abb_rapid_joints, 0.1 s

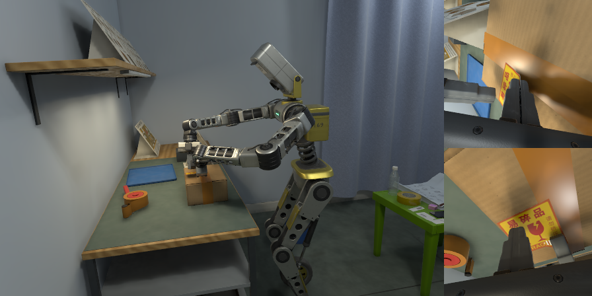R joints 83 -5 -80 42 92 -74 140, 563 97 137, 3 37 -93, -100 9 0, 0. L joints 60 51 -65 86 116 -58 -152, 512 145 127, 13 -78 -62, -10 61 -79, 0. Torso joints 407. Base. Camera 380 1483 556, 2 -97 -23, -100 0 -6
T_ROB_R: MoveAbsJ [83.0,-5.3,-80.2,41.7,91.6,-74.5,140.0], vmax, fine, tool0;
T_ROB_R: g_MoveTo 0.0;
T_ROB_L: MoveAbsJ [59.9,50.8,-65.2,86.4,115.6,-58.3,-152.0], vmax, fine, tool0;
T_ROB_L: g_MoveTo 0.0;
Set_torso [407.5];
Set_base [0.0,0.0,0.0];

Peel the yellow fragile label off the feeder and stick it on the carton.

T_ROB_R: MoveAbsJ [82.6,-5.4,-80.2,41.6,91.4,-74.2,139.8], vmax, fine, tool0;
